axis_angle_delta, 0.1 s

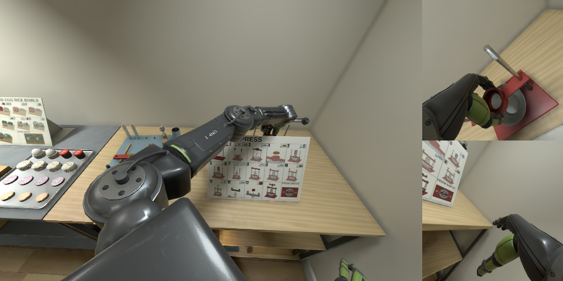R 368 -135 71, 58 0 -81, 81 -2 58, 96, tips 15 -12 123, 21 106 124, 4 106 125, -13 107 122, -28 104 102. L 689 324 123, -14 -2 -99, -68 -72 11, 58, tips 16 -10 124, 24 -83 125, 7 -83 125, -10 -43 56, -22 -42 51. Base. Head 51 43. Camera 76 65 646, 46 57 -68, 78 -63 0

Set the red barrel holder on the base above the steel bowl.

right position: 0.0 0.0 0.0; thumb: 0.0 0.0 0.0; index: 0.0 0.0 0.0; ring: 0.0 0.0 0.0
left position: 0.1 0.0 -2.4; rotation: 0.55 -0.64 0.53 0.2; gripper: 4.3; thumb: 0.3 -2.8 -0.5; index: -0.2 1.4 -0.1; middle: -0.1 1.3 -0.3; ring: 0.0 0.1 0.1; little: 0.0 0.0 0.0
base: 0.0 0.0 0.0
head: -0.2 -0.1
